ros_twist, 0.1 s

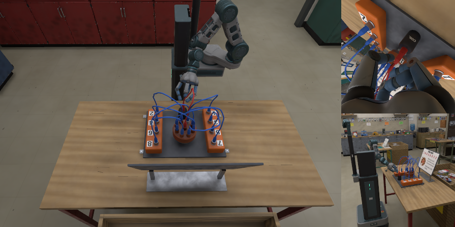R -148 -405 146, -25 -73 -64, 95 -32 0, 23, tips 0 -26 157, -15 0 130, 0 16 158, 23 0 97. Base. Camera -242 -1184 990, 1 62 -78, 100 -1 0

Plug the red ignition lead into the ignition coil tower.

twist: {linear: {x: 0.019, y: -0.028, z: 0.157}, angular: {x: -0.03, y: -0.13, z: -0.31}}
gripper: {position: 0.023}
thumb: {thumb_x: 0.000, thumb_y: 0.000, thumb_z: 0.000}
index: {index_x: 0.000, index_y: 0.000, index_z: 0.000}
middle: {middle_x: 0.000, middle_y: 0.000, middle_z: 0.000}
ring: {ring_x: 0.000, ring_y: 0.000, ring_z: 0.000}
cmd_vel: {linear: {x: 0.000, y: 0.000}, angular: {z: 0.00}}
